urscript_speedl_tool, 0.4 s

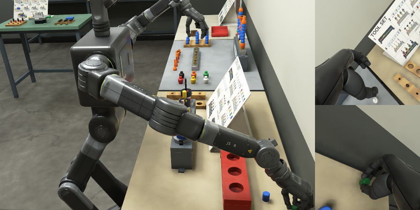R 379 795 786, 0 100 0, 95 0 -32, 11, tips 15 31 124, 24 56 125, 6 59 125, -10 41 61, -21 40 55. L 164 491 1686, 0 100 0, -88 0 47, 57, tips 15 -11 124, 24 -83 126, 6 -83 125, -10 -40 66, -22 -40 59. Base. Camera 832, -3 46 89, 100 7 0

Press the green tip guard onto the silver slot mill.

speedl(in_tool([0.088, -0.131, -0.135, 0.00, -0.01, 0.18]), a=5) # right
rq_move(255) # right
set_thumb([0.000, 0.007, -0.003]) # right
set_index([-0.002, -0.007, -0.004]) # right
set_middle([0.001, -0.005, -0.004]) # right
set_ring([0.000, 0.002, -0.009]) # right
set_little([-0.002, -0.001, -0.005]) # right
speedl(in_tool([0.000, 0.000, 0.000, 0.00, 0.00, 0.00]), a=5) # left
rq_move(104) # left
set_thumb([0.000, 0.000, 0.000]) # left
set_index([0.000, 0.000, 0.000]) # left
set_middle([0.000, 0.000, 0.000]) # left
set_ring([0.000, 0.000, 0.000]) # left
set_little([0.000, 0.000, 0.000]) # left
set_base([0.000, 0.000, 0.000])
